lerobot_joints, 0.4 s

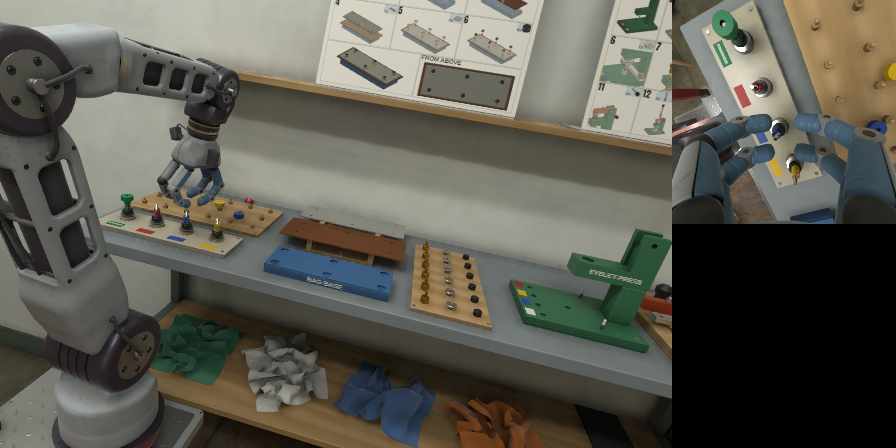R joints 6 -20 117 11 85 14, 559 17 65, 0 19 -98, 93 -36 -7, 21, tips 18 -19 131, 18 18 131, -18 18 131, -18 -18 131. Torso joints 52. Base. Camera -173 -417 379, 92 14 -36, 21 -97 15
{"j1.pos": 6.3, "j2.pos": -20.1, "j3.pos": 116.7, "j4.pos": 10.6, "j5.pos": 85.0, "j6.pos": 14.1, "grip.pos": 17, "thumb_x.pos": 18.4, "thumb_y.pos": -18.6, "thumb_z.pos": 131.0, "index_x.pos": 18.4, "index_y.pos": 18.3, "index_z.pos": 130.8, "middle_x.pos": -18.4, "middle_y.pos": 18.4, "middle_z.pos": 130.6, "ring_x.pos": -18.4, "ring_y.pos": -18.4, "ring_z.pos": 130.7, "t1.pos": 52.2, "forward.pos": 0.0, "left.pos": 0.0, "turn_left.pos": 0.0}

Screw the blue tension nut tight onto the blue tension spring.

{"j1.pos": 9.2, "j2.pos": -6.9, "j3.pos": 109.0, "j4.pos": 1.9, "j5.pos": 78.4, "j6.pos": 32.0, "grip.pos": 16, "thumb_x.pos": 18.4, "thumb_y.pos": -18.0, "thumb_z.pos": 130.4, "index_x.pos": 18.4, "index_y.pos": 18.4, "index_z.pos": 130.8, "middle_x.pos": -18.4, "middle_y.pos": 19.0, "middle_z.pos": 130.9, "ring_x.pos": -18.4, "ring_y.pos": -19.0, "ring_z.pos": 131.0, "t1.pos": 52.2, "forward.pos": -0.1, "left.pos": -0.2, "turn_left.pos": 0.0}
